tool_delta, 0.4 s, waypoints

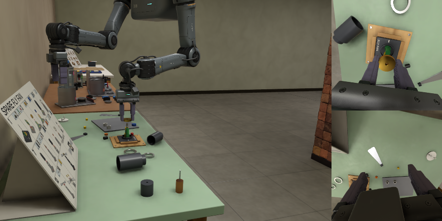R -466 178 1281, 0 100 0, -61 0 79, 94. L -158 326 1223, 0 100 0, -95 0 -30, 35. Base. Camera 438, 1 23 97, 100 -3 0

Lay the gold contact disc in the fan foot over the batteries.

L499501506500500500465 B501500500
